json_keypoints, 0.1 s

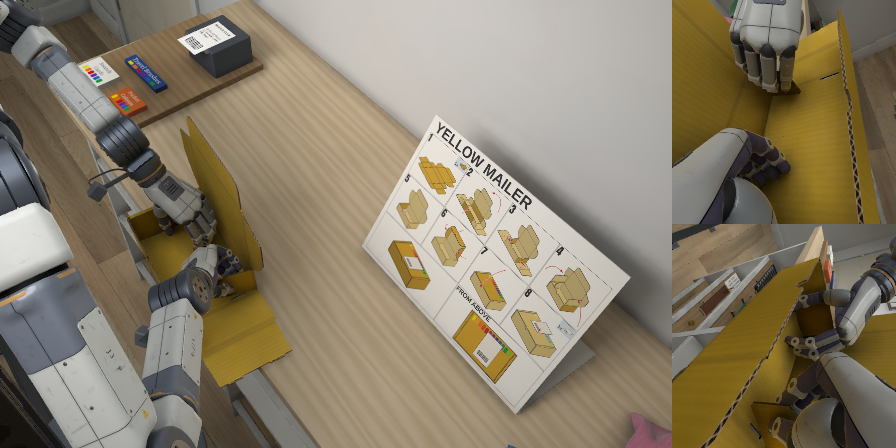R 336 -122 897, 58 -7 -82, 11 99 0, 0, tips 16 41 124, 22 53 126, 4 51 125, -12 48 120, -27 50 109. L 333 37 877, 1 0 -100, -41 91 0, 54, tips 15 -11 124, 21 -79 125, 4 -81 125, -13 -82 122, -27 -84 109. Base. Camera 72 -798 1907, 38 51 -77, 80 -60 0
{"right": {"points": [266.7, -113.6, 994.9, 334.6, -131.6, 897.1, 336.9, -111.7, 897.1], "thumb": [16.4, 40.9, 123.9], "index": [21.7, 53.3, 126.3], "middle": [4.4, 51.1, 124.7], "ring": [-11.7, 48.3, 120.2], "little": [-27.1, 49.6, 108.8]}, "left": {"points": [332.6, 37.3, 996.9, 318.2, 71.1, 876.8, 348.6, 3.3, 877.1], "thumb": [14.9, -10.7, 124.0], "index": [20.9, -79.4, 125.0], "middle": [4.0, -80.6, 124.8], "ring": [-12.9, -82.3, 121.7], "little": [-27.2, -84.0, 109.2]}, "base": [0.0, 0.0, 0.000]}

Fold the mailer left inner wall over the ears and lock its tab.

{"right": {"points": [268.5, -114.4, 992.6, 335.3, -132.2, 894.0, 337.5, -112.3, 894.0], "thumb": [17.4, 61.9, 114.8], "index": [19.7, 36.3, 119.3], "middle": [4.4, 48.1, 122.7], "ring": [-11.1, 45.4, 118.6], "little": [-27.0, 49.7, 108.8]}, "left": {"points": [334.9, 39.8, 982.2, 319.5, 76.6, 863.0, 350.3, 8.4, 861.5], "thumb": [14.9, -15.7, 124.0], "index": [20.9, -85.4, 126.0], "middle": [4.0, -84.5, 125.8], "little": [-28.9, -84.8, 109.2]}, "base": [0.0, 0.1, 0.000]}
